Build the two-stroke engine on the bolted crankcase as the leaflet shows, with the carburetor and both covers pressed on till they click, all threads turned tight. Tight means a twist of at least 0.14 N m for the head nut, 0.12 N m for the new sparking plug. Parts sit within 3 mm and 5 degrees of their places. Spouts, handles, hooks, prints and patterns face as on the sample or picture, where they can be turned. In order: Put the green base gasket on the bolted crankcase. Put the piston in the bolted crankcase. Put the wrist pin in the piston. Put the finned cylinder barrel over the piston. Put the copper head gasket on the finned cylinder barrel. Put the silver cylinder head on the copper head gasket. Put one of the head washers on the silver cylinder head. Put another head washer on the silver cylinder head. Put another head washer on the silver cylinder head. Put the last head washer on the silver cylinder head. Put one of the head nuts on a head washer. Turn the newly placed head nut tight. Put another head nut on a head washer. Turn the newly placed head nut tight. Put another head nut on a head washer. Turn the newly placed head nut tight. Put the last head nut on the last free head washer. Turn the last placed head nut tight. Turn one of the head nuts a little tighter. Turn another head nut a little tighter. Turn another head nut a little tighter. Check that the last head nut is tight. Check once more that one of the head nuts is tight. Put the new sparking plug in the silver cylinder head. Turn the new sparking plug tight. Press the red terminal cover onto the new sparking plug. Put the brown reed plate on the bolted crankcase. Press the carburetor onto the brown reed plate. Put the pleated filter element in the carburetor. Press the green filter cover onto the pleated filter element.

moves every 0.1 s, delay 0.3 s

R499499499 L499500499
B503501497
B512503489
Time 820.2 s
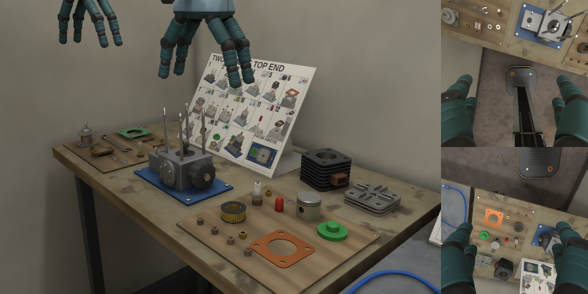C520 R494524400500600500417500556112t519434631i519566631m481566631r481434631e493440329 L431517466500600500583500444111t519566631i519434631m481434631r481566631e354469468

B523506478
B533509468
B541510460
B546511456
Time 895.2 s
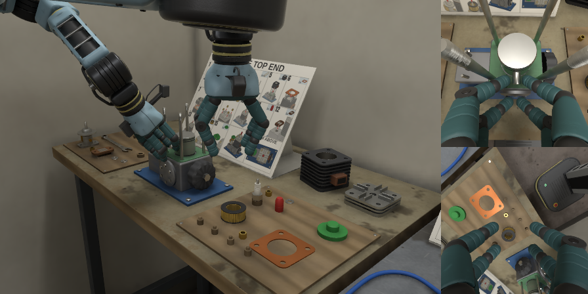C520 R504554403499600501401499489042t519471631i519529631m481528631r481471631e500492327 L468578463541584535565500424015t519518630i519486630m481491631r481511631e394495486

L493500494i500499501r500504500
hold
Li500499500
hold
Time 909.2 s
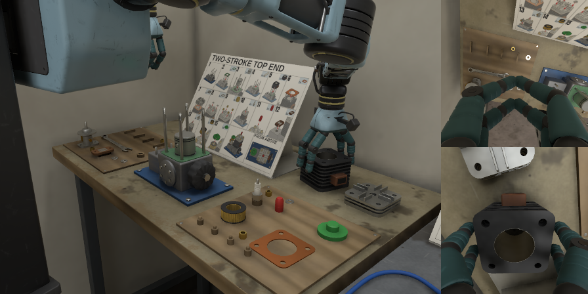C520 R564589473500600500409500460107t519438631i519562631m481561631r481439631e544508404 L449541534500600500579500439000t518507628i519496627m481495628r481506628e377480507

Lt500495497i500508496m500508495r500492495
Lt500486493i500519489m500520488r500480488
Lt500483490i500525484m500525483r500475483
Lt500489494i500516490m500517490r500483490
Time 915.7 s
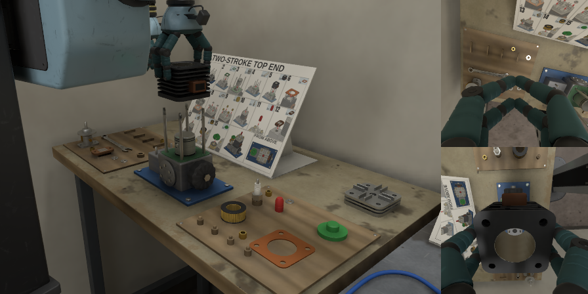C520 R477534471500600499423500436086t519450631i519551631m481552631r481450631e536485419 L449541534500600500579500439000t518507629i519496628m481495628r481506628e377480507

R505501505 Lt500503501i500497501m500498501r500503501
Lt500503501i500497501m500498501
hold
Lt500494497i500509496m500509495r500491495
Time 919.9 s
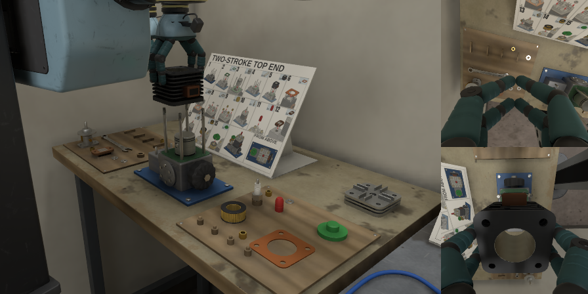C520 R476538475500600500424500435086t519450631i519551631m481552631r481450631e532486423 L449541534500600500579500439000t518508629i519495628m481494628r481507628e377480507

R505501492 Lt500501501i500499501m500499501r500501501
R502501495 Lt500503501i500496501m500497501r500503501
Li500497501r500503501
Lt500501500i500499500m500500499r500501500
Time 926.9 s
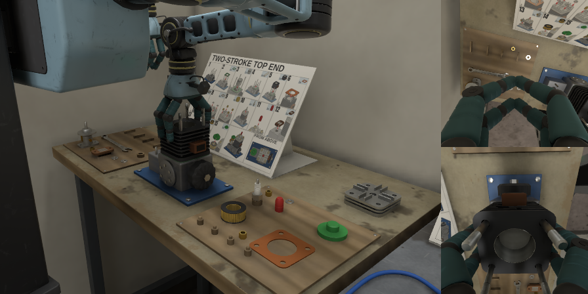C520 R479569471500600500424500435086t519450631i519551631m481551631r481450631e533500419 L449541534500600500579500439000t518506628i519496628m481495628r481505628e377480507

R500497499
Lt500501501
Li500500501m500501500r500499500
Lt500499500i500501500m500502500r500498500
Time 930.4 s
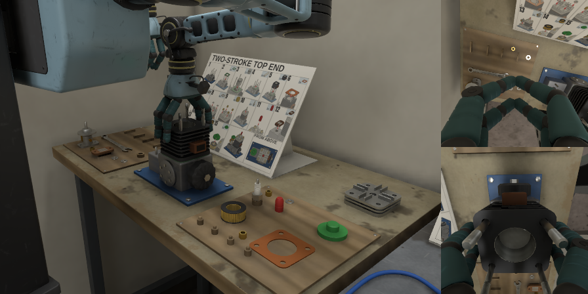C520 R479569471501600500424500435105t519440631i519560631m481561631r481440631e533500419 L449541534500600500579500439000t518508629i519495628m481494628r481507628e377480507

Lt500482491i500525485m500525484r500474484
R500498498
R500496498 Lt500491495i500513492m500514492r500486492
R500490498 Lt500498499i500504498m500505498r500495498
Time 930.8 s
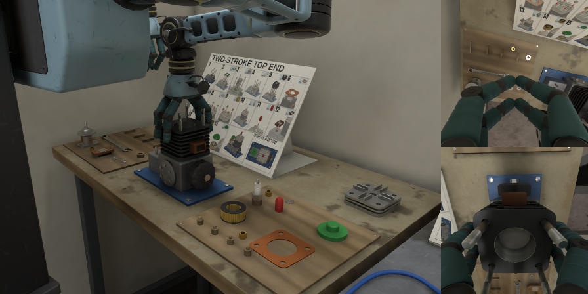C520 R479569471501600500424500435105t519440631i519560631m481561631r481440631e533500419 L449541534500600500579500439000t518508629i519495628m481494628r481506628e377480507

R500485498 Lt500503501i500496501m500497501r500503501
R500479499 Lt500503501
R501476499
R501473499 Lt500495498i500507497m500508497r500493497
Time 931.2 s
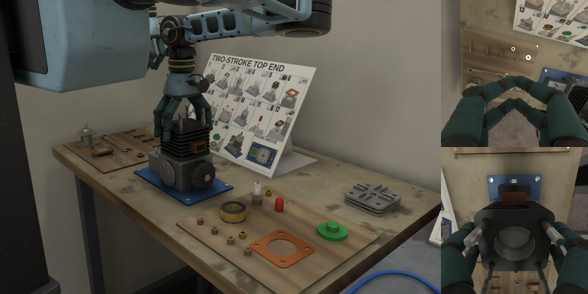C520 R479568471501600500424500435105t519440631i519560631m481561631r481440631e533500419 L449541534500600500579500439000t518507629i519496628m481495628r481506628e377480507

R500473498 Lt500487494i500518490m500519490r500481490
R500474498 Lt500482490i500525484m500526483r500474483
R500476498 Lt500488493i500518489m500519488r500480488
R500479498 Lt500495498i500508496m500510495r500490495
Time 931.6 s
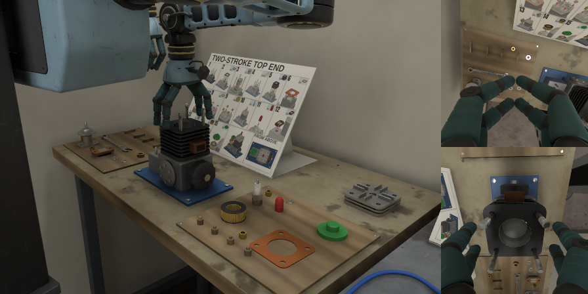C520 R479560471501600500424500435105t519440631i519560631m481561631r481440631e534496419 L449541534500600500579500439000t518509629i519494628m481493628r481507629e377480507

R500482499 Lt500502501i500499501m500499500r500499500
R500488499 Lt500504502i500496502m500497501r500502501
Lt500503501
R500498498 Lt500501500i500499500m500501500
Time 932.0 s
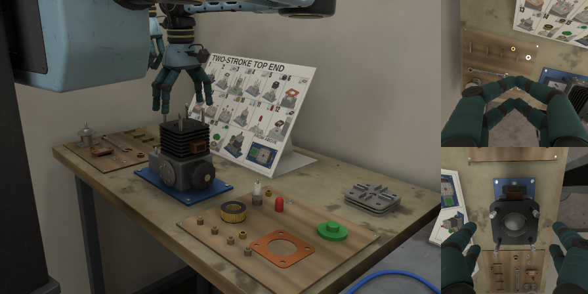C520 R479552471501600500424500435105t519440631i519560631m481561631r481440631e535493419 L449541534500600500579500439000t518507628i519496627m481495628r481506628e377480507

Lt500491496i500512493m500513493r500487493
Lt500483491i500523485m500524485r500476485
Lt500484491i500523485m500524484r500476484
Lt500491496i500513493m500515492r500485492
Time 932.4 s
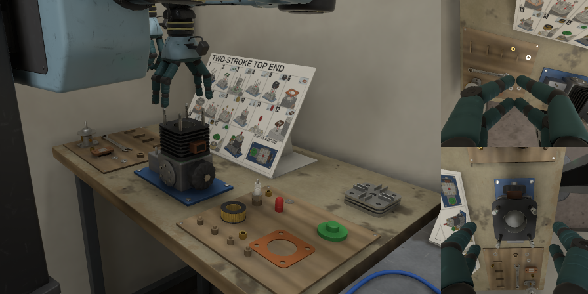C520 R479549471501600500424500435105t519440631i519560631m481561631r481440631e535491420 L449541534500600500579500439001t518510630i519493629m481492629r481508629e377480507

Rr500499500 Lt500498500i500503499m500505498r500495498
Rt500498500i500502501m500502501r500497501 Lt500503502i500496502m500497502r500502501
Rt500495499i500504500m500504500r500495500 Lt500503501r500502501
Rt500495500i500505500m500505500r500495500
Lt501500500i500500501
Lt500499500i500501500m500501500r500499500
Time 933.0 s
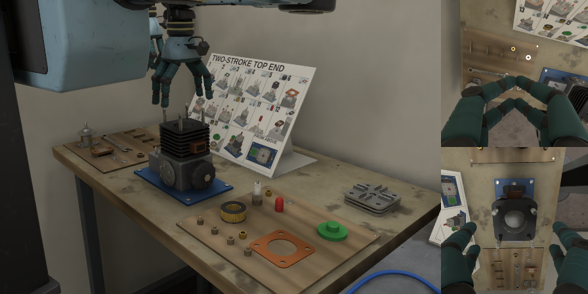C520 R479549471501600500424500435106t519439631i519561631m481561631r481439631e535491420 L449541534500600500579500439000t518508629i519495628m481494628r481507629e377480507

Lt500498500i500502500m500502500r500498500
Lm500503500r500497500
Lt500498500i500502500
R501499498t500508500i500491500m500491500r500509500 Lt500494498i500509497m500510496r500491496
R503498495t500512500i500488500m500487500r500512500 Lt500486493i500519489m500520488r500480488
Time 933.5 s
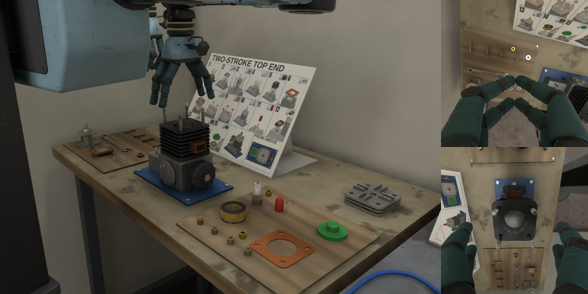C520 R479549471501600500424500435112t519434631i519566631m481566631r481434631e535491420 L449541534500600500579500439000t519508630i519494629m481493630r481507630e377480507

R508497489t500511500i500488500m500488500r500512500 Lt500483490i500525483m500526482r500474482
R517498477t500510500i500489500m500489500r500511500 Lt500490495i500516491m500517490r500483490
R527503465t500510500i500489500m500488499r500511500 Lt500497499i500506497m500506497r500493497
R538513452t500510497i500489495m500488495r500511496 Lt500502501i500498500m500499500r500501500
R544524444500501500500t500510490i500489489m500488488r500511490 Lm500499500r500501500
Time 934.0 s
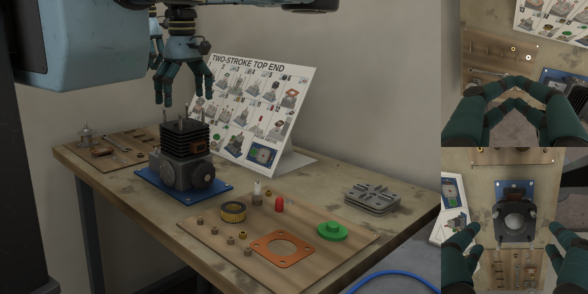C520 R480548469501600500424500435092t519446632i519554631m481554631r481446631e536491419 L449541534500600500579500439000t519506629i519496629m481495629r481505629e377480507

R546534440t500514484i500483483m500483483r500515484 Lt500501500i500499500
R545540440499501500500t500514484i500485485m500486485r500515484 Lt500499500i500501500m500502499r500498499
R544545441499501500500t500511488i500489488m500489488r500512487 Lt500491495i500513493m500513492r500487492
R543548443t500503497i500500499m500501500r500502498 Lt500484491i500523486m500523485r500477485
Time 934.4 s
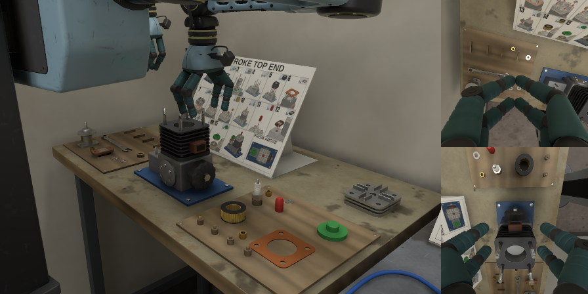C520 R493554454500600501423501436064t519460626i519540625m481539624r481459626e547493405 L449541534500600500579500439000t519508630i519493629m481493630r481508630e377480507

R543549444499501500500t500505498i500493497m500493497r500507498 Lt500485491i500523484m500524484r500476484
R542550445499501500500t500502497i500498497m500498497r500502497e501505434 Lt500492496i500514492m500514492r500486492
R542550445t500502497i500498497m500498497r500502497e497499439 Lt500499500i500504498m500505498r500495498
R541548446500501499500i500500498m500501498r500500498 Lt500504501i500497501m500497501r500503501
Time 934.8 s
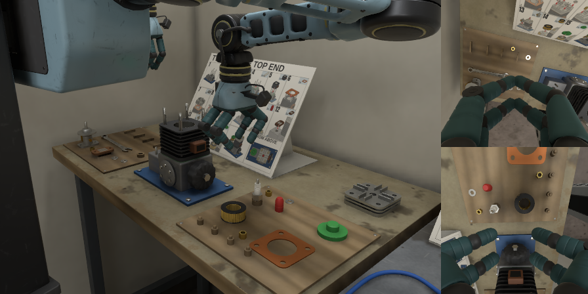C520 R509569435500600501423500437041t519472613i519529614m481528613r481471614e556497380 L449541534500600500579500439000t519506628i519496628m481495628r481505628e377480507

R538544449t500504498i500494497m500494497r500506497 Li500497501
R534537454t501500500i500500499m500500499r500500499
R527527464t500499500m500501500 Lt500495498i500506497m500507497r500493497
R519517474t500498501 Lt500487494i500518490m500519489r500481489
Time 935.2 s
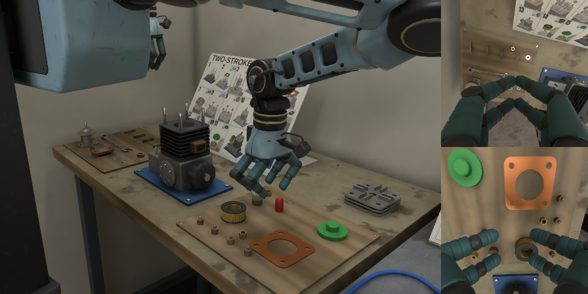C520 R523586417499600501422500438035t519475610i519525610m481525610r481474611e556498358 L449541534500600500579500439000t519509629i519494628m481493629r481507629e377480507

R510508486 Lt500482490i500525484m500526483r500474483
Lt500488493i500518489m500519488r500481488
Lt500495498i500508496m500510495r500490495
Lt500502501i500499500m500500501r500500501
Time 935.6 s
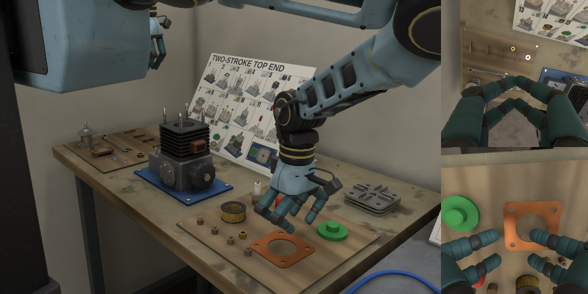C520 R533595405500600501422500438034t519475610i519525609m481525609r481475610e553497346 L449541534500600500579500439000t519507628i519496628m481495628r481506628e377480507

Lt500503501i500496501m500497501r500503501
Lt500503501
Lt500501500i500499500m500500499r500500499
Lt500491496i500512494m500513493r500487493
R499499501 Lt500483491i500523486m500524485r500476485
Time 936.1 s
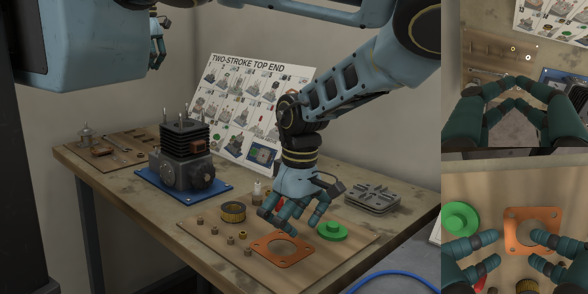C520 R533596405500600500422500438035t519475610i519525610m481525610r481475610e552497345 L449541534500600500579500439000t519509629i519494628m481493629r481507629e378480507

Lt500484492i500523486m500524485r500476485
Lt500492496i500513493m500514492r500485492
R499500499 Lt500498500i500503499m500505498r500495498
Lt500503502i500496502m500498502r500503502
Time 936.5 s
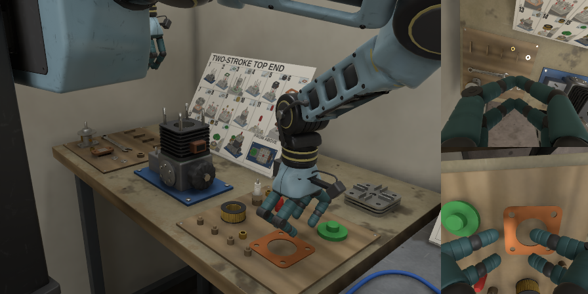C520 R533596405500600500422500438035t519475610i519525610m481525610r481475610e552497345 L449541534500600500579500439000t519506628i519496627m481495628r481505627e378480507

Lt500503501m500498501
hold
Lt500495498i500508497m500508496r500492496
Lt500486493i500519489m500519488r500480488
Lt500483491i500525484m500525483r500475483
Lt500489494i500517489m500517489r500482489
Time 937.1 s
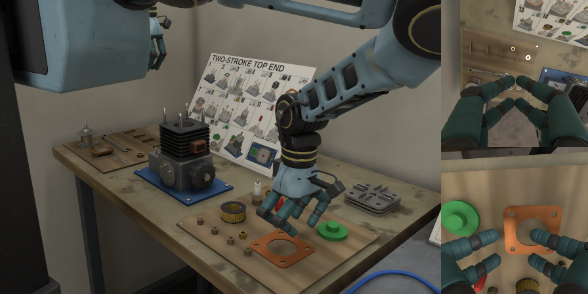C520 R533596405500600500422500438035t519475610i519525610m481525610r481475610e552497345 L449541534500600500579500439001t519510629i519493629m481493629r481508629e378480507

Lt500496498i500507496m500508496r500492496
Lt500502501i500497501m500498501r500502501
R499500500 Lt500503502i500496502m500497502r500503502
R499501500 Li500497501m500497501r500502501
R499503500 Lt500499500i500502499m500502499r500497499
R499505500 Lt500490495i500515492m500515492r500485492
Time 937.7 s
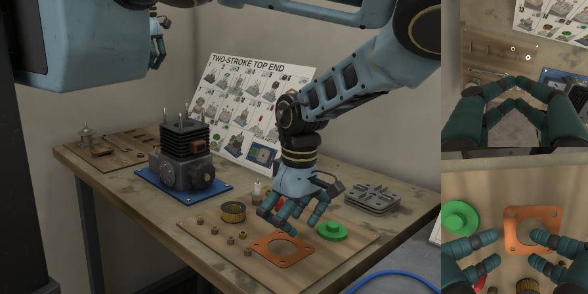C520 R533596405500600500422500438035t519475610i519525610m481525610r481475610e552497345 L449541534500600500579500439000t519508629i519494628m481494628r481507628e378480507

R499506500 Lt500482490i500525484m500525484r500475484
R499506500 Lt500486492i500520487m500522486r500478486
R500507500 Lt500493496i500511494m500512493r500488493
R499507499 Lt500499500i500501500m500503499r500497499
